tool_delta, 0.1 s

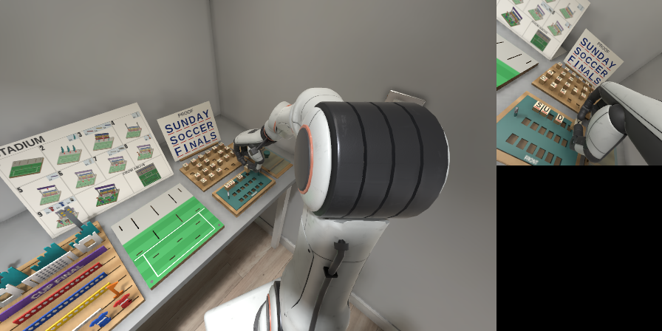R -1 581 589, 0 100 0, -69 1 72, 3, tips 24 50 155, 26 83 157, 9 64 89, -15 61 79, -31 60 72. Camera 637, 0 70 72, 100 0 0

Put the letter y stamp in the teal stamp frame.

R500500510500500500497t501507497i501494497m500499501r500501500l501500500
